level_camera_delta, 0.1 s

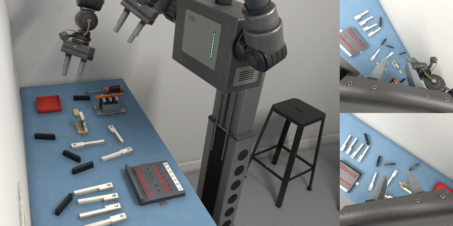R -319 568 1200, -23 91 -34, -92 -9 37, 48. L -117 365 1112, -49 86 -13, -81 -40 42, 48. Base. Camera 892, 4 50 86, 100 -9 0

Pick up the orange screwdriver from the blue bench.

R500499500500501500500 L500500500 B500500428
